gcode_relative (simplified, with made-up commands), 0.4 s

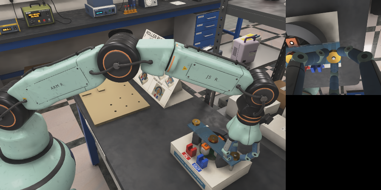R 405 -534 136, 0 0 -100, -79 -61 0, 22, tips 0 -18 146, 17 6 146, -16 12 146. Base. Camera -112 -650 691, 58 58 -58, 70 -72 -3

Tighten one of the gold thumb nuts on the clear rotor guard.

G91 G1 X-0.5 Y-0.5 Z0.3 A-0.3 B0.0 C-12.7 S6.8
M100 (index) -1.0 2.5 0.4
M100 (middle) -1.1 -2.4 -0.4
